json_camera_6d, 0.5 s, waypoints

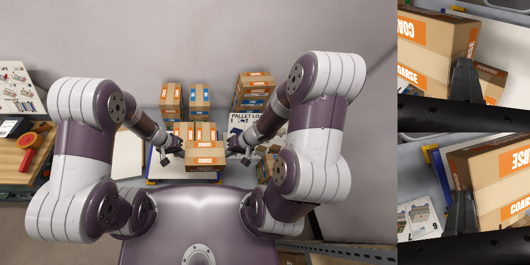R 123 94 713, -42 46 78, -91 -22 -36, 0. L -71 96 711, 45 47 76, -89 23 39, 0. Base. Head 0 58. Camera 943, 0 -53 -85
{"right": {"position": [0.123, 0.094, 0.713], "rotation": [-0.011, 0.859, -0.512, -0.906, -0.225, -0.358], "gripper": 0.000}, "left": {"position": [-0.071, 0.096, 0.711], "rotation": [-0.011, 0.852, -0.524, -0.892, 0.228, 0.389], "gripper": 0.000}, "base": [0.000, 0.000, 0.000], "head": [-0.001, 1.014]}

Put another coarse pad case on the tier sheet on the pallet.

{"right": {"position": [0.098, 0.131, 0.772], "rotation": [-0.013, 0.857, -0.515, -0.884, -0.251, -0.395], "gripper": 0.000}, "left": {"position": [-0.086, 0.133, 0.771], "rotation": [-0.006, 0.853, -0.522, -0.907, 0.215, 0.362], "gripper": 0.000}, "base": [0.000, 0.000, 0.000], "head": [-0.003, 1.013]}
